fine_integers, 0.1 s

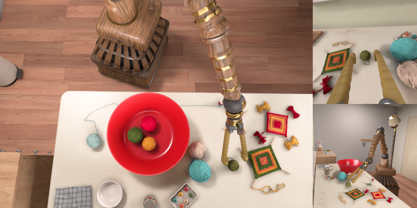R 693 908 78, 67 40 -62, 51 -86 0, 80. Camera 814 538 1218, -22 -9 -97, -34 94 -1
69277,90751,7836,-25384,-7027,-12335,7980

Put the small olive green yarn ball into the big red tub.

70719,91603,5816,-25362,-7029,-12349,7980
